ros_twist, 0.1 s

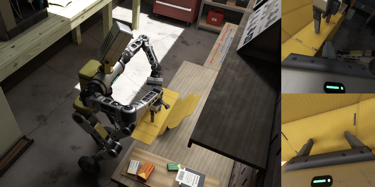R 415 9 15, 5 0 -100, -4 -100 0, 104. L 335 141 60, 27 -84 -46, -95 -31 0, 0. Base. Camera 738 -1130 1347, -26 67 -70, 91 41 5

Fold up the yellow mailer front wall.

right_twist: {linear: {x: 0.000, y: 0.000, z: 0.000}, angular: {x: 0.00, y: 0.00, z: 0.00}}
right_gripper: {position: 0.104}
left_twist: {linear: {x: 0.118, y: -0.028, z: -0.036}, angular: {x: 0.49, y: 0.16, z: 0.01}}
left_gripper: {position: 0.001}
cmd_vel: {linear: {x: 0.000, y: 0.000}, angular: {z: 0.00}}
